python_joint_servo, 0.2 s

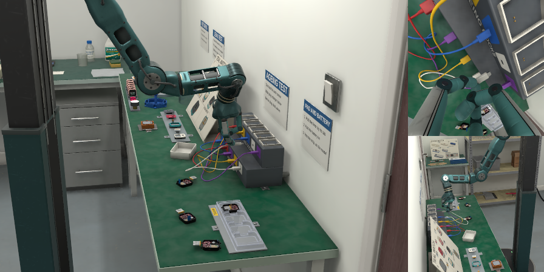R joints -12 23 74 29 -103 64, 505 129 123, 22 -6 -97, 63 -76 19, 7, tips 0 -7 146, -18 -11 98, -6 4 146. Torso joints 836. Base. Camera 383 -1556 775, 1 94 -35, 100 -1 1
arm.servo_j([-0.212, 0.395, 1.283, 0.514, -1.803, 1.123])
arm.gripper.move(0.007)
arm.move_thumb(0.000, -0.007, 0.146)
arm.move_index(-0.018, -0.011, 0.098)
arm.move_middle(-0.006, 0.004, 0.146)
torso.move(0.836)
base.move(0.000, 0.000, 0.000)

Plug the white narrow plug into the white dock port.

arm.servo_j([-0.208, 0.441, 1.175, 0.509, -1.763, 1.085])
arm.gripper.move(0.000)
arm.move_thumb(0.000, 0.001, 0.141)
arm.move_index(-0.019, -0.011, 0.099)
arm.move_middle(0.007, -0.004, 0.137)
